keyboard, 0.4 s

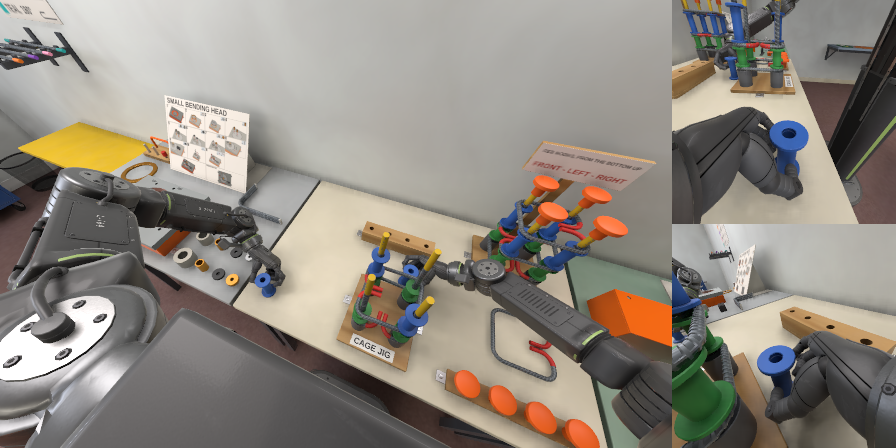R 206 604 293, -73 65 -21, -28 0 96, 23, tips 13 15 91, 13 64 92, 5 37 62, -8 34 56, -18 33 50. L -196 606 263, -8 73 -68, -99 0 11, 23, tips 13 -14 91, 14 -64 91, 5 -36 62, -9 -34 55, -18 -32 50. Base. Camera 641, 0 78 63, 100 0 0

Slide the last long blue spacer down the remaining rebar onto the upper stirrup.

-
